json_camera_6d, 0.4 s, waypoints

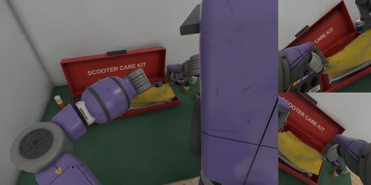R 151 -51 691, -7 61 79, -32 -76 56, 0, tips 13 41 125, 22 49 125, 3 50 126, -13 47 121. L -28 1 662, -5 61 79, 26 78 -58, 0, tips 15 -34 122, 21 -45 124, 4 -43 123, -13 -47 122. Base. Camera 550, 0 -73 -68
{"right": {"position": [0.151, -0.051, 0.691], "rotation": [-0.944, 0.219, -0.248, -0.324, -0.761, 0.561], "gripper": 0.000, "thumb": [0.013, 0.041, 0.125], "index": [0.022, 0.049, 0.125], "middle": [0.003, 0.050, 0.126], "ring": [-0.013, 0.047, 0.121]}, "left": {"position": [-0.028, 0.001, 0.662], "rotation": [0.964, -0.175, 0.200, 0.260, 0.775, -0.575], "gripper": 0.000, "thumb": [0.015, -0.034, 0.122], "index": [0.021, -0.045, 0.124], "middle": [0.004, -0.043, 0.123], "ring": [-0.013, -0.047, 0.122]}, "base": [0.000, 0.000, 0.000]}

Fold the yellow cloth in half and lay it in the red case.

{"right": {"position": [0.146, -0.052, 0.715], "rotation": [-0.941, 0.223, -0.256, -0.329, -0.783, 0.527], "gripper": 0.000, "thumb": [0.021, 0.084, 0.097], "index": [0.018, 0.022, 0.111], "middle": [0.006, 0.035, 0.117], "ring": [-0.013, 0.048, 0.121]}, "left": {"position": [-0.033, -0.001, 0.680], "rotation": [0.964, -0.172, 0.201, 0.257, 0.797, -0.547], "gripper": 0.000, "thumb": [0.021, -0.070, 0.103], "index": [0.018, -0.024, 0.111], "middle": [0.006, -0.034, 0.117], "ring": [-0.013, -0.047, 0.122]}, "base": [-0.001, 0.000, 0.000]}
